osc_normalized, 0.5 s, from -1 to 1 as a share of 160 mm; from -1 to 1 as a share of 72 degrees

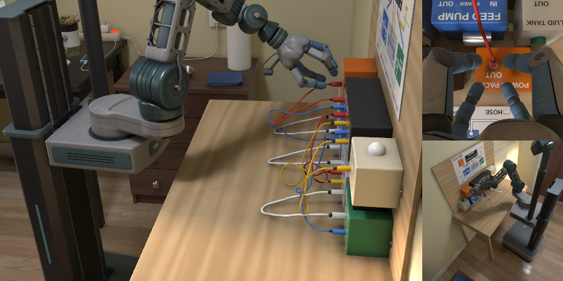R 607 246 995, 79 7 -60, 37 74 56, 48, tips 0 -34 158, 33 0 157, 0 33 157, -33 0 157. Base. Camera 676 -1212 1551, -24 85 -47, 97 25 -5

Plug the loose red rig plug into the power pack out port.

[-0.640, -0.056, 0.181, -0.011, 0.148, -0.003, 0.37, 0.000, 0.000, 0.000, 0.000, 0.000, 0.000, 0.000, 0.000, 0.000, 0.000, 0.000, 0.000, 0.000, 0.000, 0.000]
